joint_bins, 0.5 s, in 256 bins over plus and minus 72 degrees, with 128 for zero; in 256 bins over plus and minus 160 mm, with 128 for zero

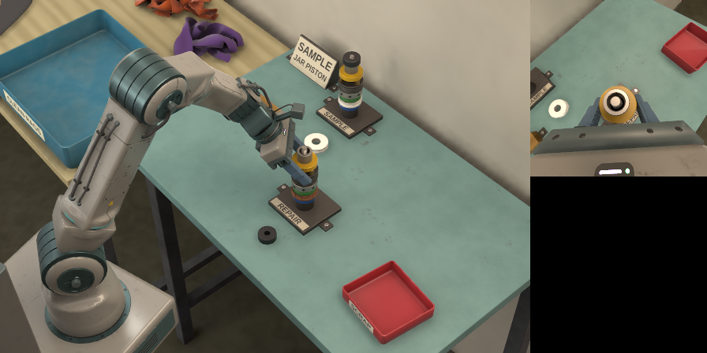R joints 41 25 35 120 -76 42 -68, 537 -197 127, 28 -51 -82, -88 -47 -1, 57. Torso joints 516. Camera -535 -871 1455, 55 40 -73, 55 -83 -4

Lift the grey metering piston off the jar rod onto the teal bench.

137 112 135 120 157 133 96 109 128
